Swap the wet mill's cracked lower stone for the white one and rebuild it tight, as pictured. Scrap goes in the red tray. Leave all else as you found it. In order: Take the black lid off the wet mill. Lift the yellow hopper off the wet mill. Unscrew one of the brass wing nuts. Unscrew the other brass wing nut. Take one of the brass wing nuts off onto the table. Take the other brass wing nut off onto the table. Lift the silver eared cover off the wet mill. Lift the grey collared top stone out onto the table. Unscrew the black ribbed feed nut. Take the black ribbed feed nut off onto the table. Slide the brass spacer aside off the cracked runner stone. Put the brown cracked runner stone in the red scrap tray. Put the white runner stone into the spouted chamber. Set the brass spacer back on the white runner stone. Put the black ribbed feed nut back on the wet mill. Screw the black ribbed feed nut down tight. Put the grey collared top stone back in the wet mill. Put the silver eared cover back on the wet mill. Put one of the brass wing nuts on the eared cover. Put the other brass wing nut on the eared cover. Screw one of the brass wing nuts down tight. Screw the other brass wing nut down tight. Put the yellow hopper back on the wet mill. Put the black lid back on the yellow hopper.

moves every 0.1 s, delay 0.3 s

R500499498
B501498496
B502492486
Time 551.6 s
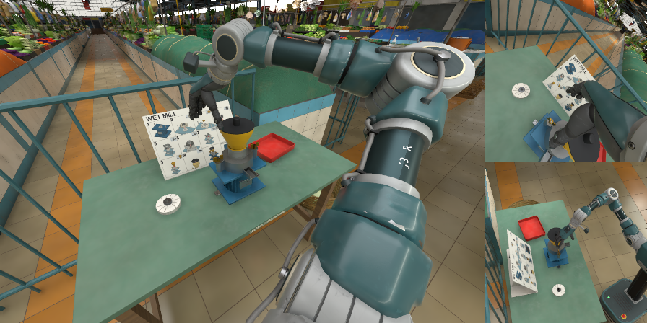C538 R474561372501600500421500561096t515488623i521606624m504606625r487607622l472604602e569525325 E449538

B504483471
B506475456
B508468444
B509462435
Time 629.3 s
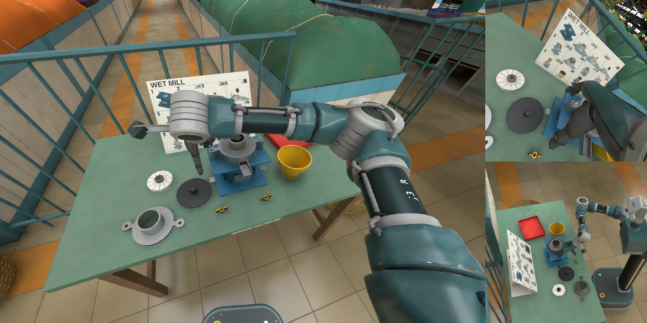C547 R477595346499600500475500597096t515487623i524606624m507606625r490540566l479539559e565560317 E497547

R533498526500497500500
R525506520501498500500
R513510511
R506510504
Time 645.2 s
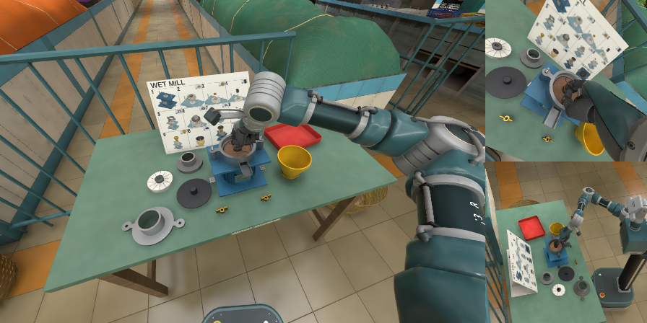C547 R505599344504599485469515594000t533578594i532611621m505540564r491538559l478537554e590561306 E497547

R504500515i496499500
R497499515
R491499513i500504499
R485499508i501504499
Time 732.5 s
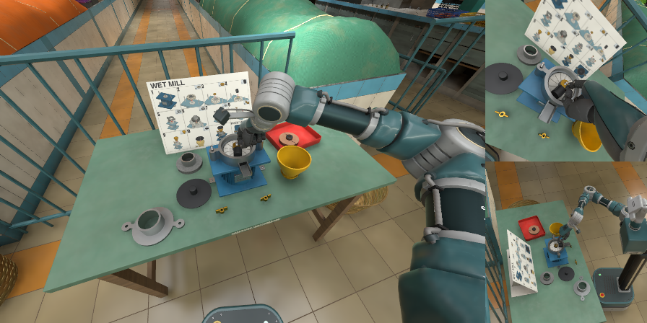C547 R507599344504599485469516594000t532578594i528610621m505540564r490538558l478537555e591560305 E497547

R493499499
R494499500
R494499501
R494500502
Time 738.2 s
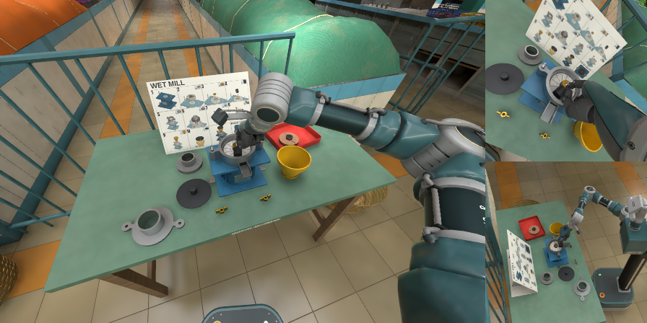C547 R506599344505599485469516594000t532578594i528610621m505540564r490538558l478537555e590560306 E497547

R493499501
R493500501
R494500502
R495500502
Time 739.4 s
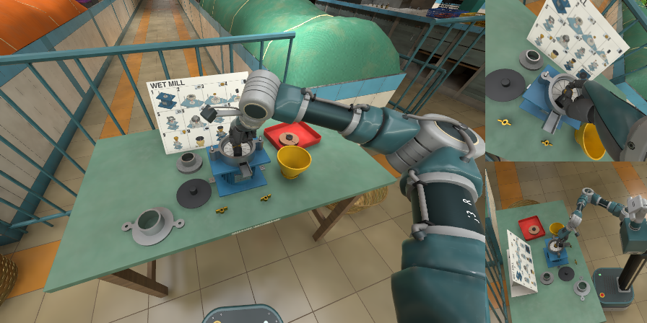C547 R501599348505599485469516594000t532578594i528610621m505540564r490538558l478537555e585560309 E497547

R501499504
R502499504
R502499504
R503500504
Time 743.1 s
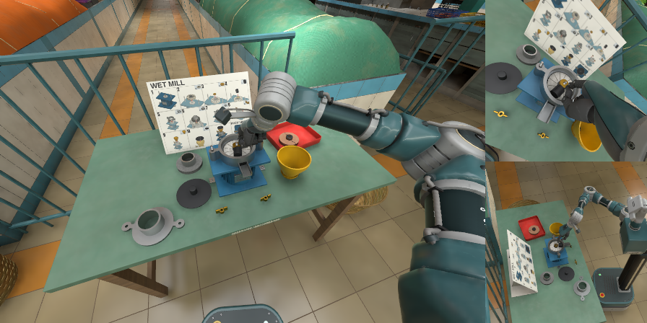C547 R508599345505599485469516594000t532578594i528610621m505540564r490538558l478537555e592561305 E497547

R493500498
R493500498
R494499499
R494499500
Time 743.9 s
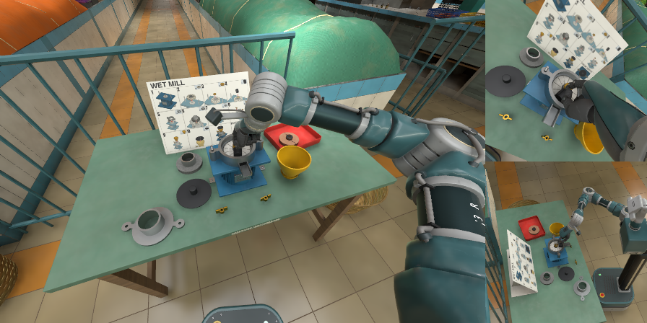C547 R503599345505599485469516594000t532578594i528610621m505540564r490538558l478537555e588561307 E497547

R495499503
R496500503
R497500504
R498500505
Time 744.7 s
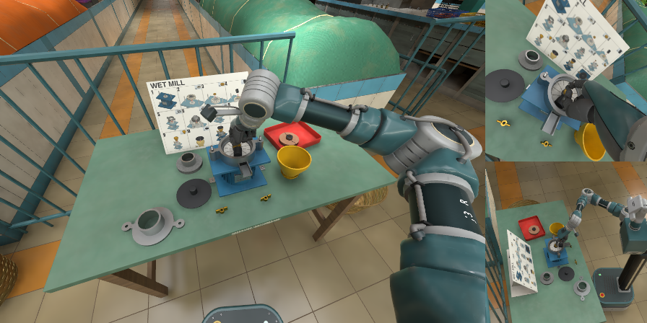C547 R501599348505599485469516594000t532578594i528610621m505540564r490538558l478537555e585561309 E497547

R501500504
R501499504
R502499504
R503499504
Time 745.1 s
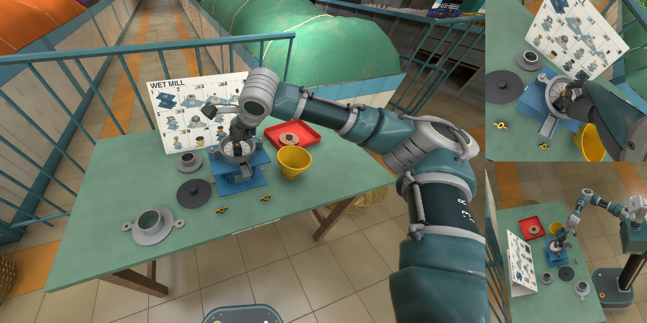C547 R501599351504599485469516594000t532578594i528610621m505540564r490538558l478537555e584562309 E497547

R504500503
R504500502
R504500501
R504499501
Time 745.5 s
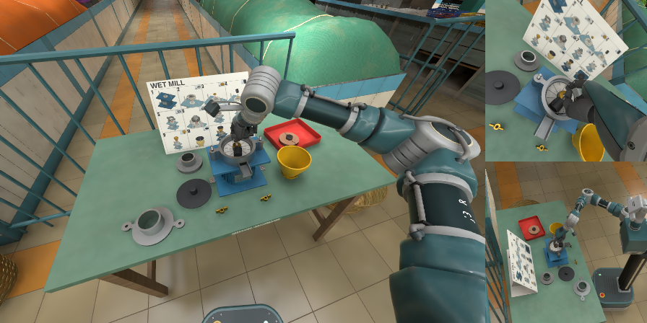C547 R503599352504599485469516594000t532578594i528610621m505540564r490538558l478537555e585562309 E497547

R505499500
R505499499
R505500498
R504500498
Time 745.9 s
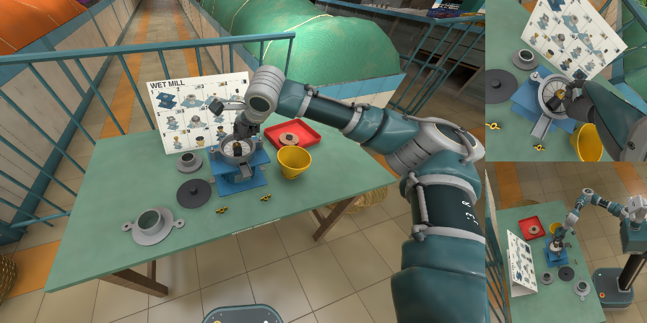C547 R505599353504599485469516594000t532578594i528610621m505540564r490538558l478537555e587562308 E497547

R504500497
R503499497
hold
hold
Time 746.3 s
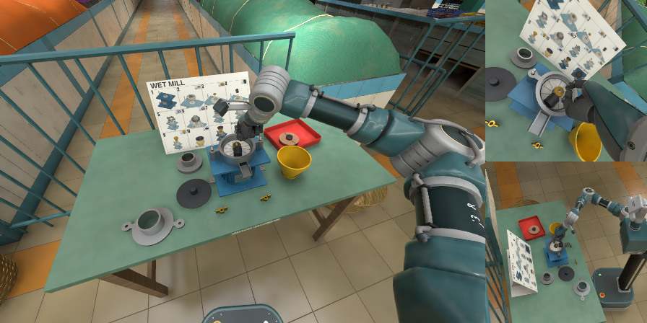C547 R507599353504599485469516594000t532578594i528610621m505540564r490538558l478537555e588562307 E497547

hold
R500500499
R502500497
R503500495
R503500495
R503500494
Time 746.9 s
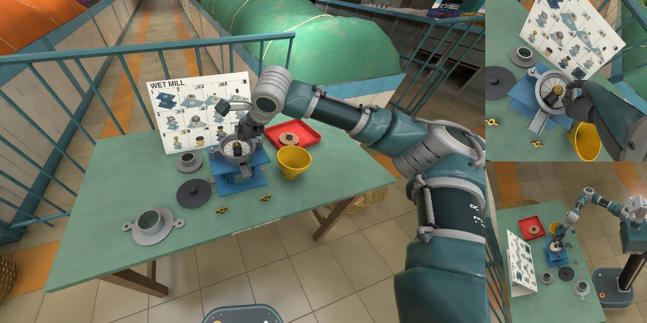C547 R508599352504599485469516594000t532578594i528610621m505540564r490538558l478537555e589562306 E497547

R502499494
R501499494
R500499493
R500500493
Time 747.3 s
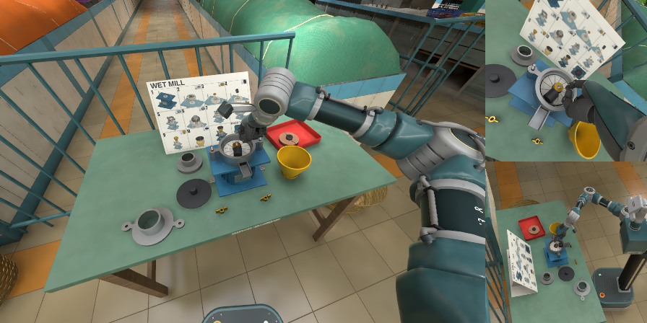C547 R509599350504599485469516594000t532578594i528610621m505540564r490538558l478537555e591562305 E497547

R499500493
R498499494
R497499494
R496499494
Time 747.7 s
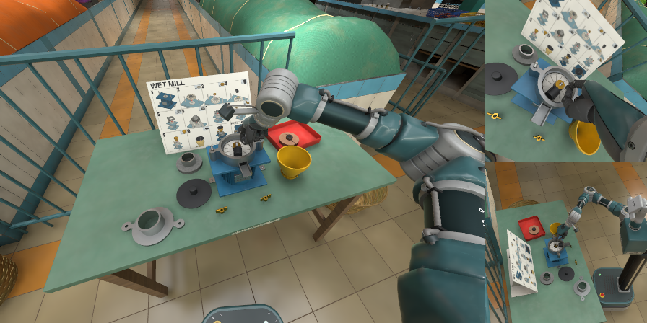C547 R510599348504599485469516594000t532578594i528610621m505540564r490538558l478537555e592562304 E497547

R496500494
R495500494
R495500495
R494499496
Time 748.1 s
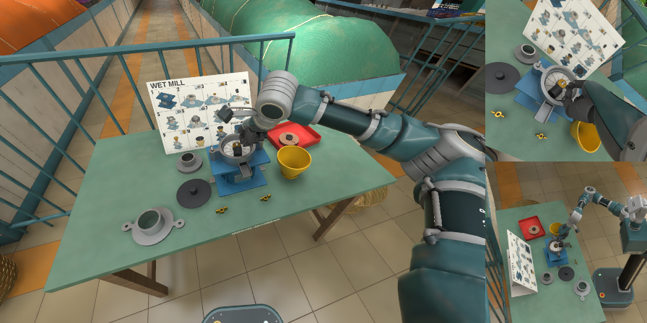C547 R509599346504599485469516594000t532578594i528610621m505540564r490538558l478537555e592562305 E497547

R494499496
R494499497
R494500498
R493500499
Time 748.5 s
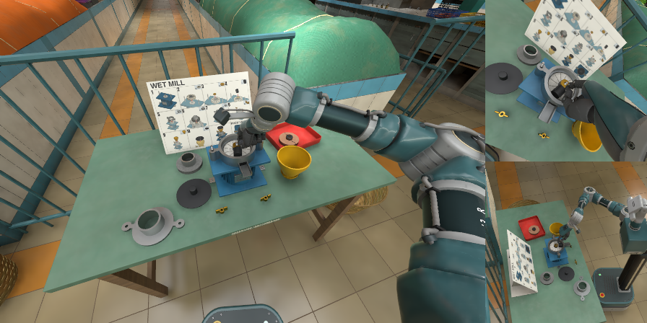C547 R507599345504599485469516594000t532578594i528610621m505540564r490538558l478537555e591562305 E497547

R493500499
R493500500
R494499500
R494499501
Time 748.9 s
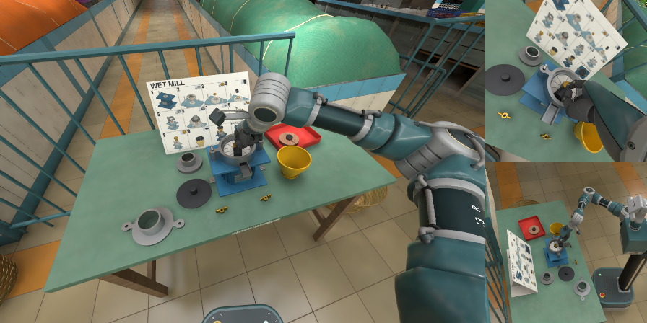C547 R505599344505599485469516594000t532578594i528610621m505540564r490538558l478537555e589562307 E497547

R494499502
R495500503
R495500503
R496500503
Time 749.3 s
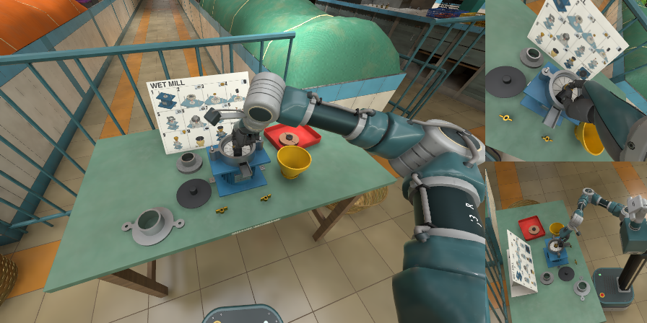C547 R503599345505599485469516594000t532578594i528610621m505540564r490538558l478537555e587562308 E497547

R496500504
R497500504
R498499504
R499499505
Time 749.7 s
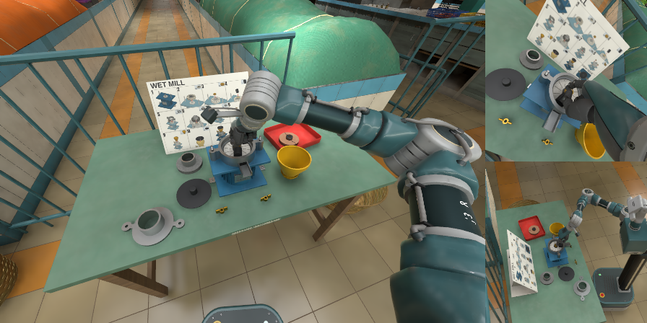C547 R501599347505599485469516594000t532578594i528610621m505540564r490538558l478537555e585562309 E497547

R500499505
R500500505
R501500504
R501500504
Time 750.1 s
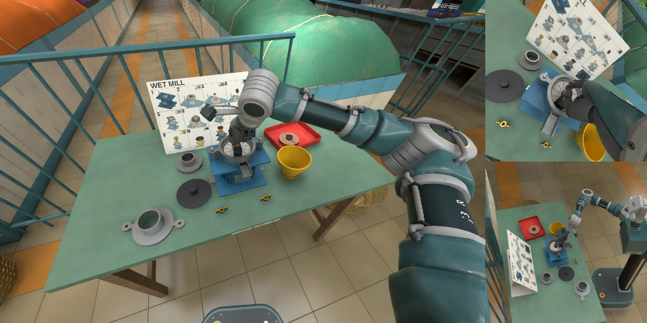C547 R501599349505599485469516594000t532578594i528610621m505540564r490538558l478537555e584562309 E497547

R502499503
R503499503
R504499503
R504500502
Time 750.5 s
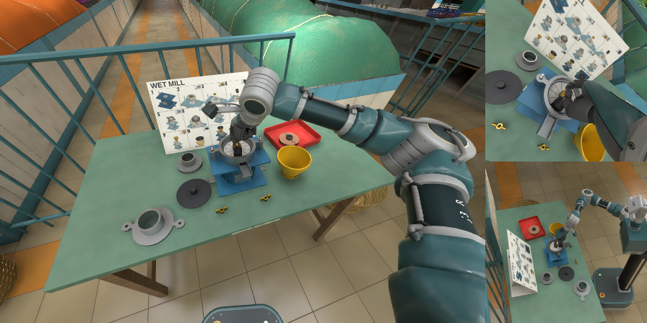C547 R502599351505599485469516594000t532578594i528610621m505540564r490538558l478537555e584563309 E497547

R504500501
R504500501
R504499500
R505499499
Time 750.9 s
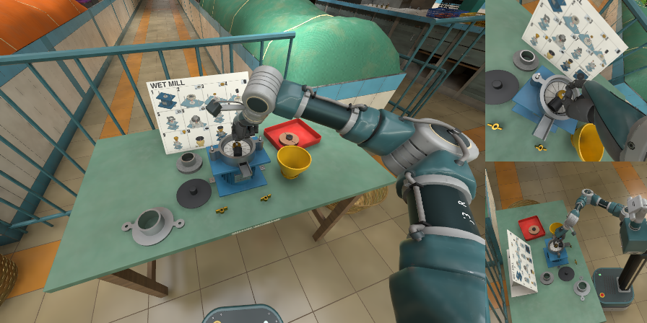C547 R503599353504599485469516594000t532578594i528610621m505540564r490538558l478537555e586563309 E497547

R505499498
R505500498
R504500498
R503500498
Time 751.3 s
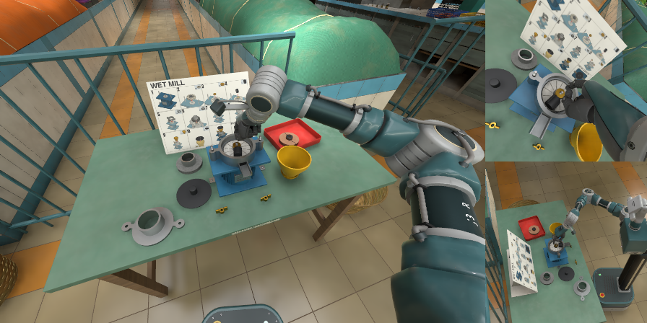C547 R506599353504599485469516594000t532578594i528610621m505540564r490538558l478537555e587563307 E497547

R501499498
hold
hold
hold
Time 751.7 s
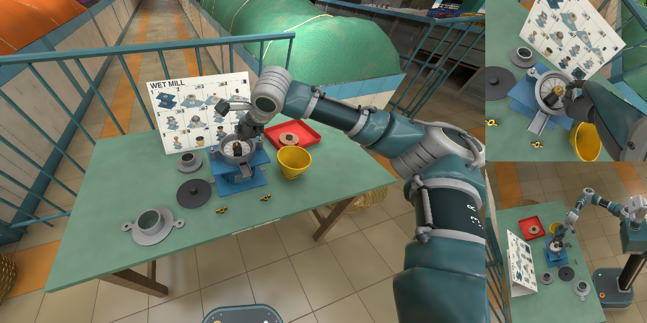C547 R508599353504599485469516594000t532578594i528610621m505540564r490538558l478537555e589563307 E497547

Re503488499
hold
hold
hold
hold
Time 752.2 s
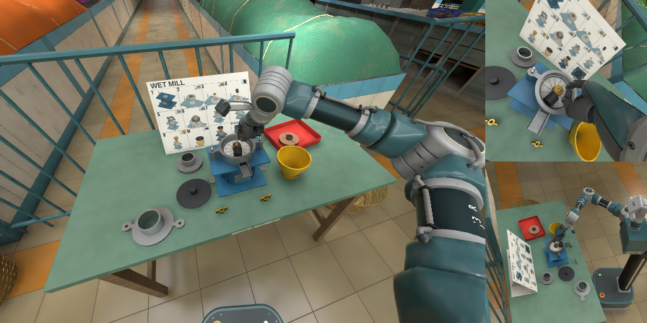C547 R508599353505599485469516594000t532578594i528610621m505540564r490538558l478537555e589560306 E497547

R499494499
R499488499
R499483499e499488500
R499483499e499488500
R499486499e499492500
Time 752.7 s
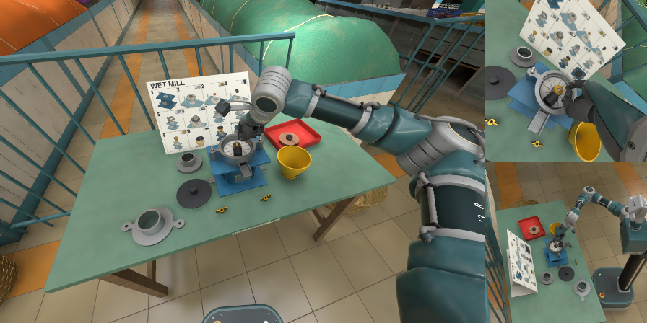C547 R507598352504599485469516594000t532578594i528610621m505540564r490538558l478537555e589559306 E497547

R499490499e498498501
Re500500500
hold
hold
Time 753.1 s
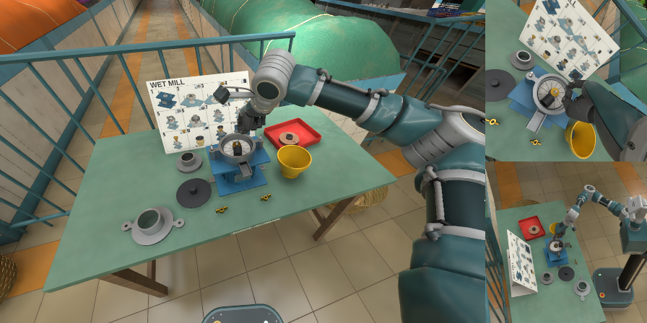C547 R508591353504599485469516594000t532578594i528610621m505540564r490538558l478537555e589555307 E497547

hold
Rt501498502
Rt499485515i496499501m500500502r500500501
Rt493453531i491497502m501501505r500500502l501501501
Rt488426529i489496503m501500506r500500503l501500501
Rt487432516m501502507r500502506l501501504
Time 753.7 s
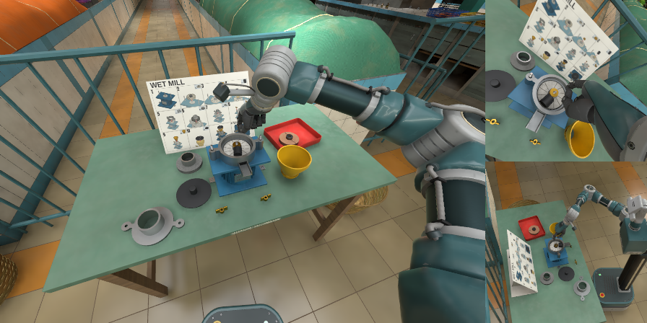C547 R508591353504599485469516594000t533575598i528610621m505540564r490538558l478537555e589555307 E497547

Rt488451499i495497501m500503506
Rt493475495r500501504
hold
Rr500500501l500501501
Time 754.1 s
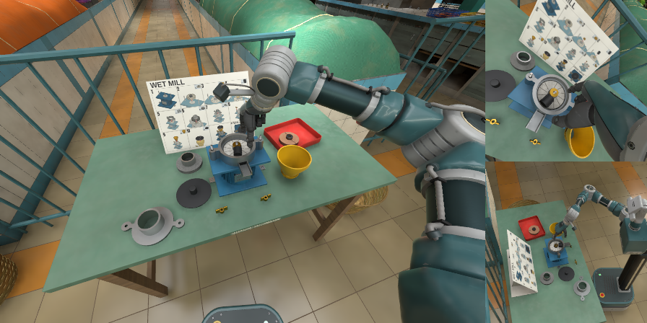C547 R508591353504599485469516594054t521505627i517607624m506541571r490539563l479538557e589555307 E497547

Rr500501501
hold
hold
hold
hold
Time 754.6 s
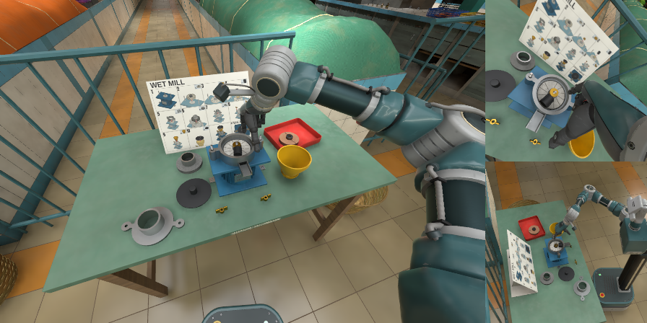C547 R508591353504599485469516594072t516488623i515605624m506544574r490540566l478539560e589555307 E497547

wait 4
R498500498502497499500t500502501i500491502
R497500498503494499500t500508502i500486502
R496501498505490498500t500511501i500484501
R496501499506486498500t500513501i500488500
R495502499507484497500i500489500
R495502499507484498500i500488500
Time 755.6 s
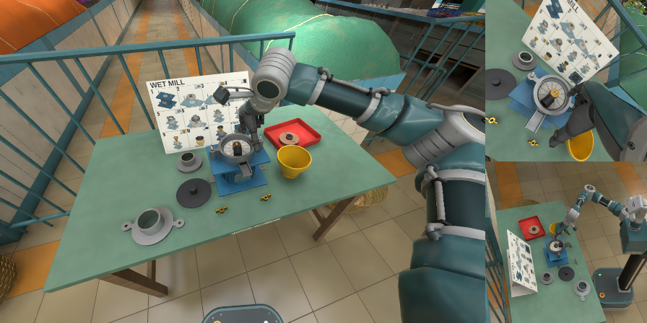C547 R507591352508599491460512591056t516495624i515590626m506544574r490540566l478539560e589555306 E497547

R495503498507484498500t499503498i499488500
R495503498507484498500t499508499i499495500
R494503498507483497500t500510500i500496500
R494502498507483498500t500511500
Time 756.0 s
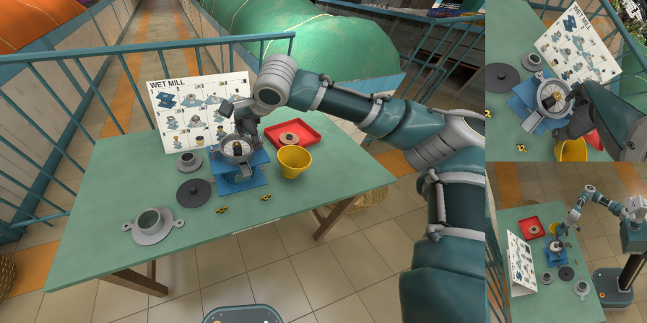C547 R506592353511599501442506582042t515504625i515577625m506544574r490540566l478539560e591557305 E497547

R495502499507484498500t500511500
R495503499507484498500t500508499i501489498m500500499r500500499l501500499
R495503498507484498500t500499500i500499500m500500501r500499500l501500500
R495503498507484498500t500499500i500499500m500500501r500499500
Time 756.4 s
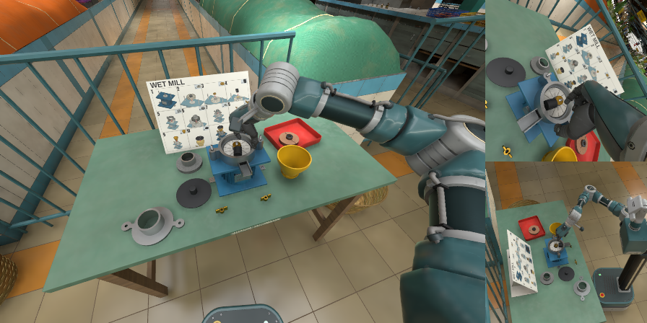C547 R504593353513598514425501566028t515516625i515574626m506544574r490540566l478539560e592559304 E497547

R495503498507483497500t500501501i499505501m500500501r500500501e505502497
R495503499507483497500t500503500e505500497
R495503499507484498500r500501500
R495503499507484498500
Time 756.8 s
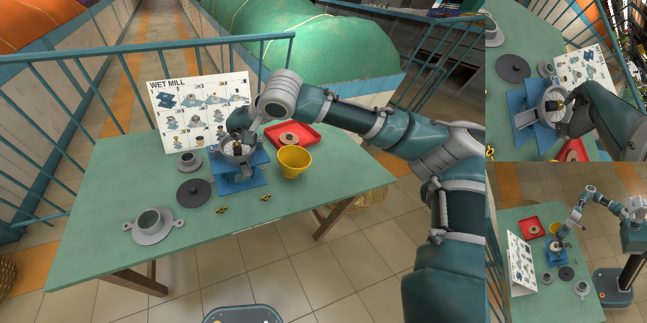C547 R502595353512595528410498544024t515518625i515572625m506544575r490540566l479539560e594560303 E497547

R495503498507484498500
R496503499507484498500
R496503499507484498500
R496503499507485498500
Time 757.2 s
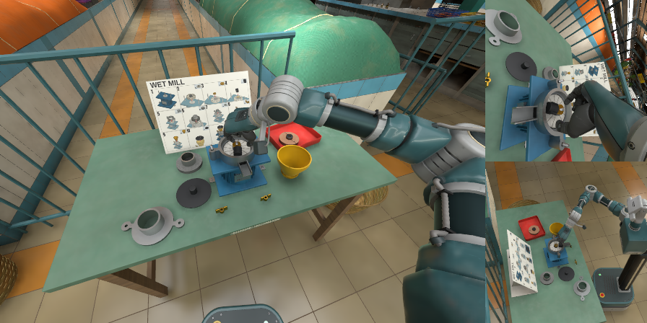C547 R500596354507592538403497524023t515520624i515573626m506544575r490540566l479539560e595561302 E497547

R496502499505488498500
R497502499504491499500
R497502499503493499500
R498501498502496499500
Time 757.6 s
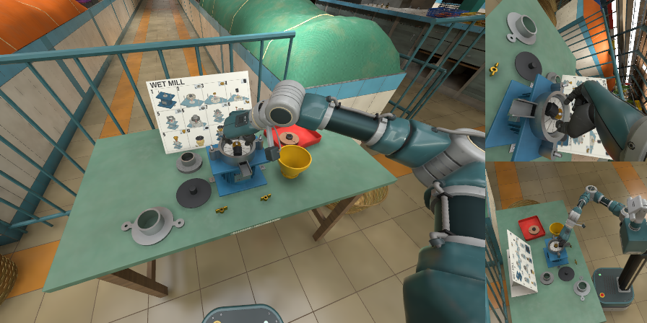C547 R498597354501588547400499504023t515520624i515573626m506544575r490540566l479539560e596563301 E497547

R498500499
R498500499500499500500
hold
hold
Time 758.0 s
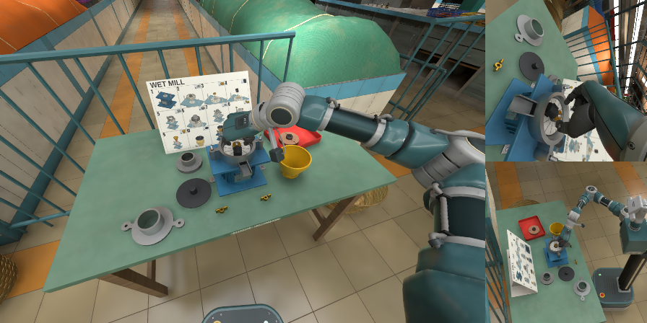C547 R498597354499587550400500497023t515520624i515573626m506544575r490540566l479539560e596564301 E497547

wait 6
R499501498
R499504498
R499506498
R499506499
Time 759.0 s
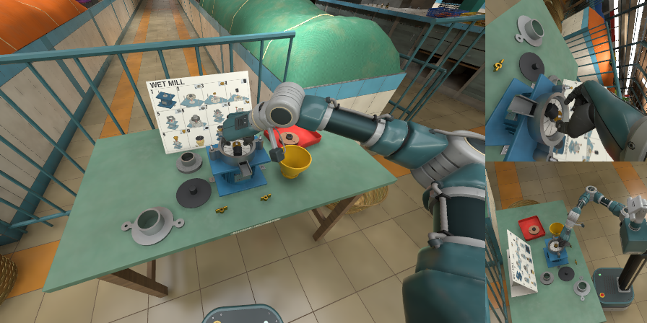C547 R498597354498587550400500496023t515520624i515573626m506544575r490540566l479539560e596564301 E497547

R499506499
R499506499
R499506498
R499505498
